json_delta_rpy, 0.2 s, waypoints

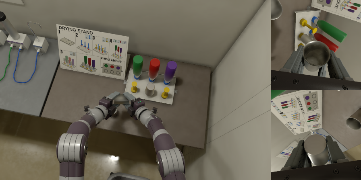R 551 112 1036, 56 70 -45, -60 -4 -80, 49. L 537 159 1044, 74 -35 -57, 62 6 78, 57. Base. Camera 154 9 2193, 37 5 -93, 19 -98 2

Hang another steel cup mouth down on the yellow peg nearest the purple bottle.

{"right": {"position": {"x": -0.2, "y": 0.5, "z": 0.0}, "rotation": {"roll": 0.0, "pitch": -0.1, "yaw": 0.0}, "grip": 0.42}, "left": {"position": {"x": 0.3, "y": -0.3, "z": 0.0}, "rotation": {"roll": 0.0, "pitch": 0.1, "yaw": 0.0}, "grip": 0.85}, "base": {"forward": 0.0, "left": -0.1, "turn_left": 0.0}}
